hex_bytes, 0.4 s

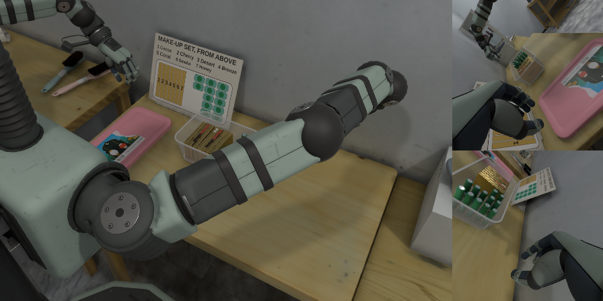R 254 654 719, 0 100 0, -57 0 82, 13, tips 13 21 105, 13 57 106, 5 37 62, -8 34 55. L -296 663 943, 9 99 -5, -86 10 49, 23, tips 12 -22 104, 18 -57 105, 4 -57 106, -11 -57 102. Base. Camera 795, -1 71 70, 100 1 0

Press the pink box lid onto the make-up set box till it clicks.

8427F47D67FD7F87FFD7780080080080080080080080080080080080083780A7E48007F7801B678008008008008008008008008008008008003C887D7D3
